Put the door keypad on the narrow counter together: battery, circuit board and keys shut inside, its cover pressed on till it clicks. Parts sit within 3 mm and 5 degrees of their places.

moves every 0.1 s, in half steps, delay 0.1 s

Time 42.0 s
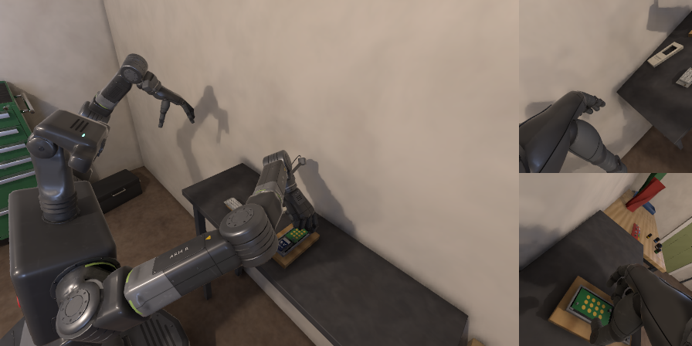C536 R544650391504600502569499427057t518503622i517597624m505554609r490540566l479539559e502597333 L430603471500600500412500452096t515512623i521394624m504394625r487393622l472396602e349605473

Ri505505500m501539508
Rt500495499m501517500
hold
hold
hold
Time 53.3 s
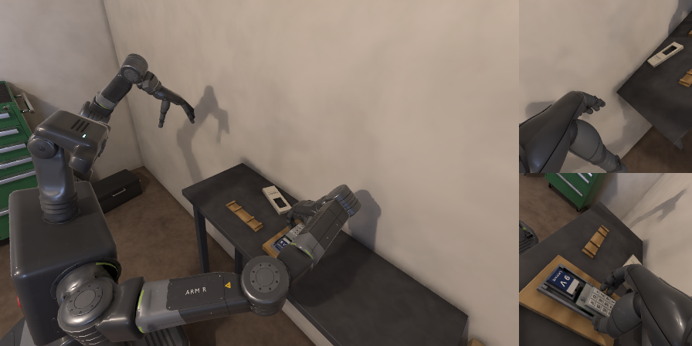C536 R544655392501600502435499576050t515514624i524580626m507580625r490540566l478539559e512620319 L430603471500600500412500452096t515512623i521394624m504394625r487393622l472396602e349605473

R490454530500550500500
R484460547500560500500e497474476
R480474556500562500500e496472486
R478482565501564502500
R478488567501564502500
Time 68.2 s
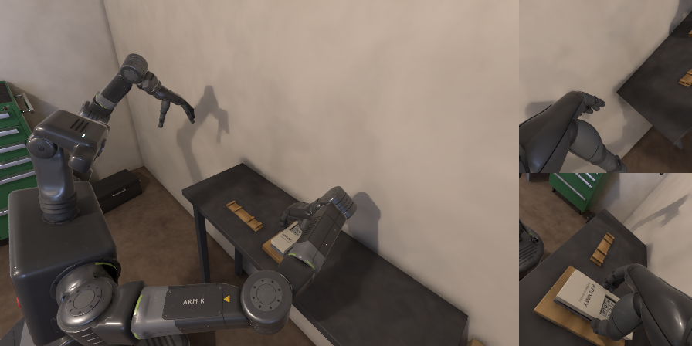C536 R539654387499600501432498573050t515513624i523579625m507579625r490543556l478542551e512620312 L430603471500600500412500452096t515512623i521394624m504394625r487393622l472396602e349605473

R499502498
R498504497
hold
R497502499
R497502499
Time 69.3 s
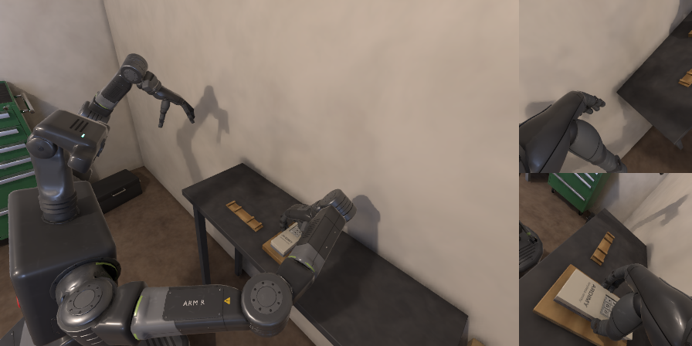C536 R539656387499600502432498573050t514513624i523578625m507578625r490543556l478542551e512622311 L430603471500600500412500452096t515512623i521394624m504394625r487393622l472396602e349605473

R499516498
R499520498
hold
R499518498t503531494
R499512498
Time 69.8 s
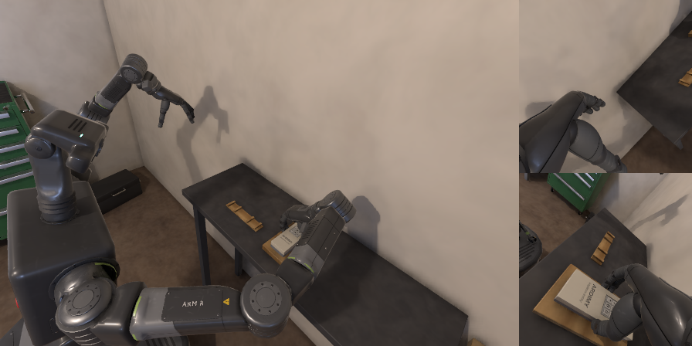C536 R539657387499600503432498573050t514513624i523578625m507578625r490543556l478542551e512622311 L430603471500600500412500452096t515512623i521394624m504394625r487393622l472396602e349605474

R499504498
R499498498
R499492498e499490503
hold
hold
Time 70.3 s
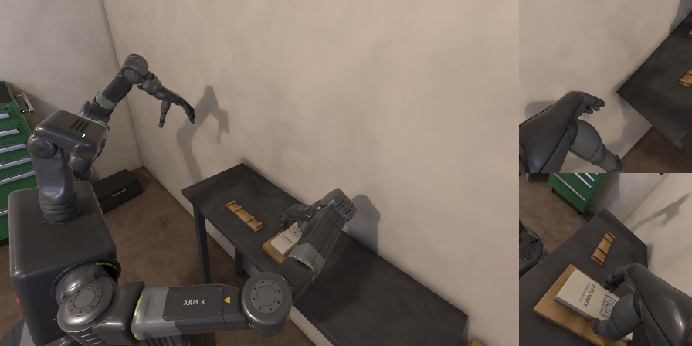C536 R539656387499600501432498573050t515513624i523578625m507578625r490543556l478542551e512621311 L430603471500600500412500452096t515512623i521394624m504394625r487393622l472396602e349605473

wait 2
R497496499
R497498499t501523496i499489498m499489497
Rt500508499i500496499m500496499
Rt500499500i500501500m500501500
R499498498t500499500i500501500
Rt500499500i500502500m500502500
Rt500499500i500502500m500502500
Rt500495500i500505500m500506500r500499501l500499501
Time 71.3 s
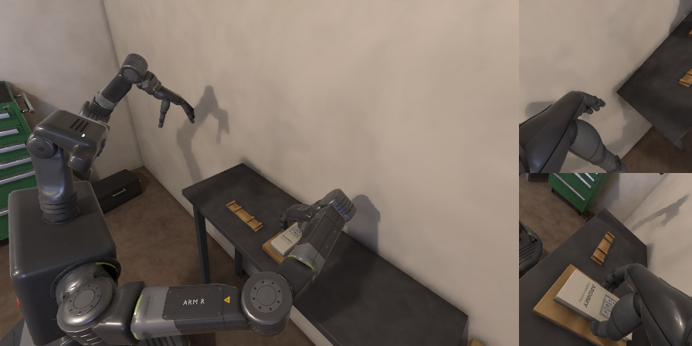C536 R539656387499600502432498573056t515510624i524581625m507581625r490543556l478542551e512621311 L430603471500600500412500452096t515512623i521394624m504394625r487393622l472396602e349605473

Rt500496500m500505500r500499502l501497503
Rt500498500m500503500r500499505l500499504
Rt500501500r500499504l501499503
Rt500498500i500503500m500503500r500499507l501500505
R499486498500504500500t500493500i500509500m500508500r500499505
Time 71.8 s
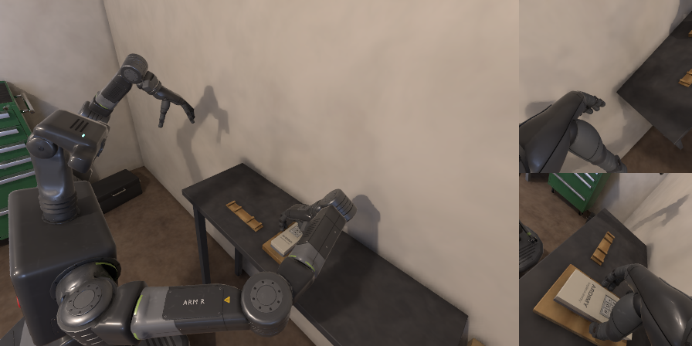C536 R539656387499600502432498573064t515507624i524586625m507586625r490541561l479539555e512621311 L430603471500600500412500452096t515512623i521394624m504394625r487393622l472396602e349605473

R498470497500508500500t500490500i500511500m500511500r500499504l500500504
R498444485499516498500r500500502
R497422472499522498500
R496410455499530498500e492460449
R497410441498534501500e489460439
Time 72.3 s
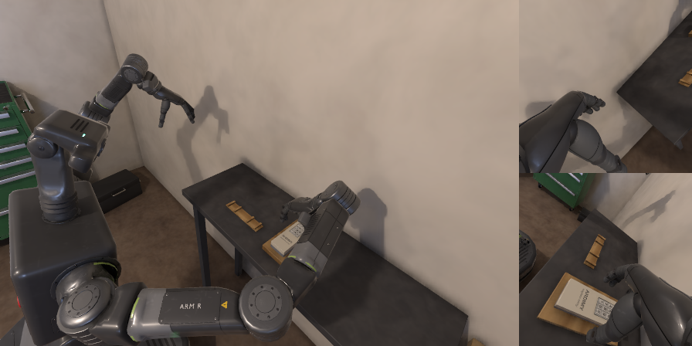C536 R539642382500600501444499583085t515497624i524596625m507597625r490540566l478539559e511615304 L430603471500600500412500452096t515512623i521394624m504394625r487393622l472396602e349604473

R497416434498534501500
R498422436498530501500
R498438450500524500500
R498458466500516500500
R499480482
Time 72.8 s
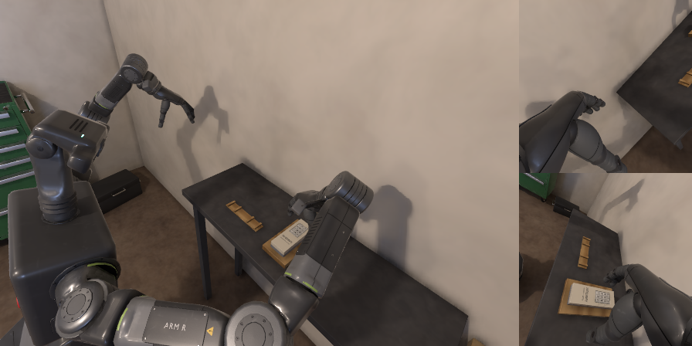C536 R539625368500600501466499594085t515497624i524597625m507597625r490540566l478539559e508609291 L430603471500600500412500452096t515512623i521394624m504394625r487393622l472396602e349605473

R499492494
hold
hold
hold
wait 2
R497498499500502500500
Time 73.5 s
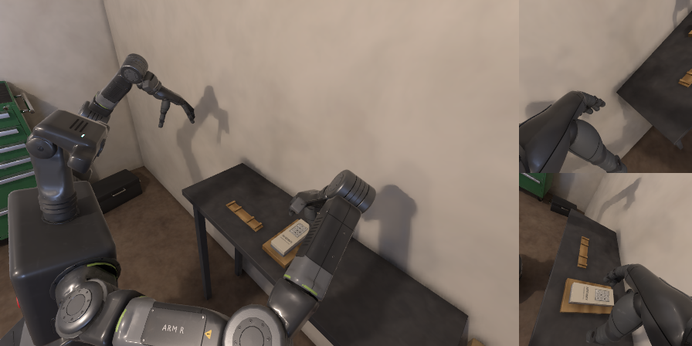C536 R539624367500600500466500594085t515497624i524597625m507597625r490540566l478539559e508608290 L430603471500600500412500452096t515512623i521394624m504394625r487393622l472396602e349605473

hold
hold
hold
hold
hold
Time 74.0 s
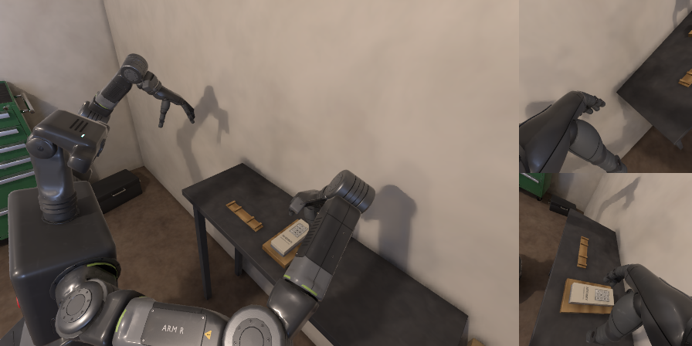C536 R539624367500600500467500594085t515497624i524597625m507597625r490540566l478539559e508609290 L430603471500600500412500452096t515512623i521394624m504394625r487393622l472396602e349605473

hold
hold
hold
hold
hold
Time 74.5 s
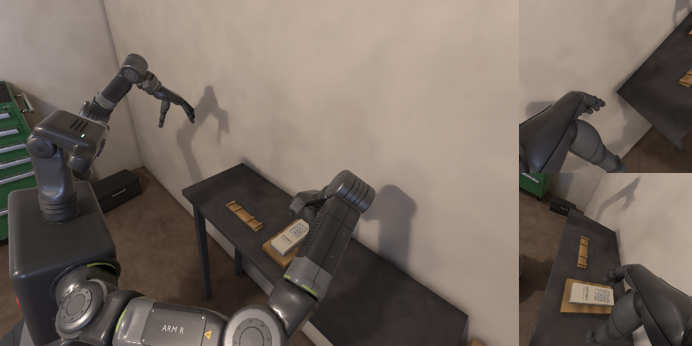C536 R539624367500600500467500594085t515497624i524597625m507597625r490540566l478539559e508609290 L430603471500600500412500452096t515512623i521394624m504394625r487393622l472396602e349605473

done
